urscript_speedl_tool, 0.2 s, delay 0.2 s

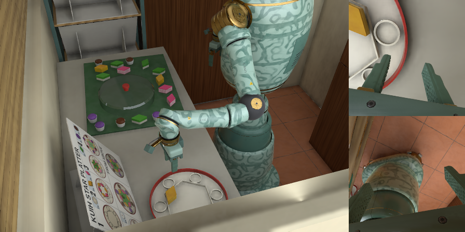R 230 1041 1610, -1 100 -1, 56 1 83, 110. L -12 969 812, 3 100 0, -41 1 91, 50. Base. Camera 1034, 0 67 74, 100 0 0

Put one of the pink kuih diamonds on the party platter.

speedl(in_tool([0.000, 0.000, 0.000, 0.00, 0.00, 0.00]), a=5) # right
rq_move(0) # right
speedl(in_tool([-0.049, 0.171, -0.018, 0.02, 0.02, 0.66]), a=5) # left
rq_move(140) # left
set_base([0.000, 0.000, 0.00])
